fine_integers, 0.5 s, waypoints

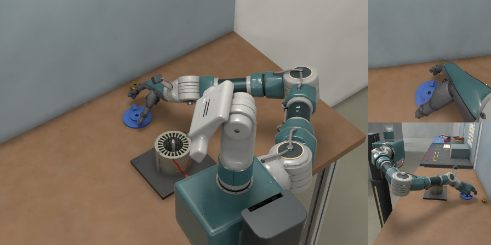R 646 -35 50, 15 66 -74, 98 -22 0, 96, tips 16 -12 123, 23 106 124, 6 107 126, -10 40 66, -21 40 59. Base. Camera -609 477 1420, 60 -32 -73, -49 -87 -1
64605,-3468,4979,-20053,-16062,-7796,9600,1552,-1197,12308,2330,10579,12422,604,10651,12571,-992,4030,6582,-2109,3958,5899,0,0,0

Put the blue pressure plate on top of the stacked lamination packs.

64669,-3388,5026,-20053,-16061,-7795,7630,1554,-1214,12340,1706,10590,12419,503,4858,9673,-995,4036,6565,-2161,3957,5838,-12,-15,1
